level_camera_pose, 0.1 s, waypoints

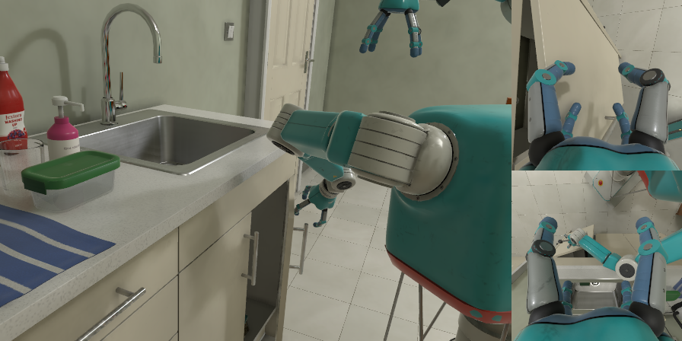R 301 35 965, 0 100 0, -93 0 -35, 126, tips 0 -73 123, 72 0 123, 0 72 123, -72 0 123. L 204 540 1212, -25 78 58, 90 -2 42, 80, tips 0 47 123, 47 0 123, 0 -46 123, -47 0 123. Camera 1238, 2 33 94, 100 -6 0
R575509491500600500407500465126t500500500i500500500m500500500r500500500 L551635553475578558590498542080t500500500i500500500m500500500r500500500

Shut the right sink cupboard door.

L547635553475578557591498542081m500499500
